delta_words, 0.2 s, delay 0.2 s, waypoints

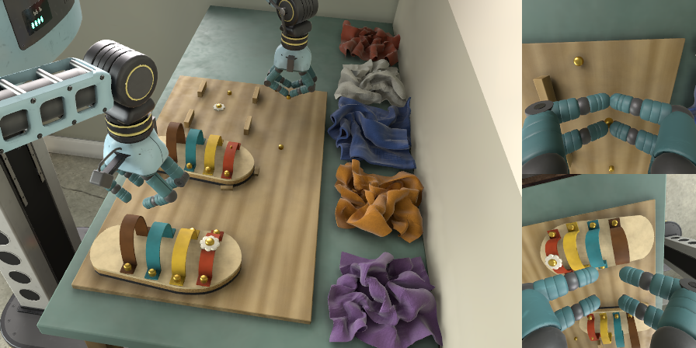R -160 522 485, 0 100 -1, -95 0 31, 20, tips 19 -18 109, 19 18 109, -19 18 109, -19 -18 109. L 94 625 940, 1 100 0, 98 -1 -18, 0, tips 18 8 108, 19 -6 108, -19 -8 109, -19 9 109. Base. Camera 663, 3 69 72, 100 -4 0

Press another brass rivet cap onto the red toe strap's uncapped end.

R right 0 close 1t500500500i500500500m500499500r500501500 L left 38 up 8 near 56 ccw 3t500500500i500501499m500502498r500498498 B500500500
